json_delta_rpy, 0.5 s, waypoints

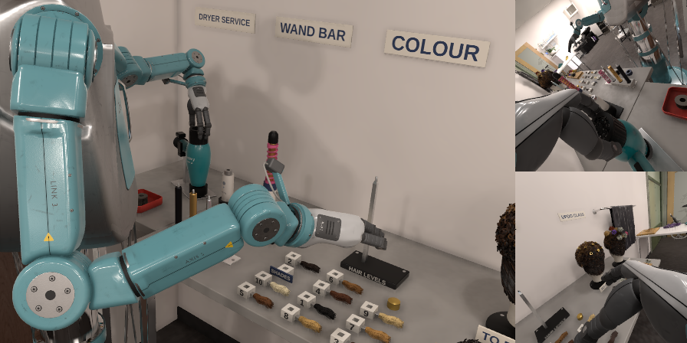R 478 -265 1037, 48 69 -55, 83 -55 4, 96, tips 15 -12 123, 21 106 124, 4 106 125. L 368 546 972, 0 -1 -100, -18 98 -1, 56, tips 19 -11 125, 21 -82 126, 4 -82 125. Base. Camera 98 -969 1447, 28 89 -36, 96 -28 5

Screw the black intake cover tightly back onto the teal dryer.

{"right": {"position": {"x": -0.1, "y": 0.2, "z": 0.0}, "rotation": {"roll": 0.1, "pitch": 0.0, "yaw": 0.0}}, "left": {"position": {"x": -14.7, "y": -11.5, "z": 63.6}, "rotation": {"roll": 2.7, "pitch": -6.0, "yaw": 6.9}, "grip": 0.84, "thumb": {"thumb_x": -3.5, "thumb_y": 13.3, "thumb_z": 0.1}, "index": {"index_x": 0.0, "index_y": -13.2, "index_z": 0.0}, "middle": {"middle_x": 0.9, "middle_y": -11.7, "middle_z": 0.1}}, "base": {"forward": -0.1, "left": -0.1, "turn_left": 0.0}}
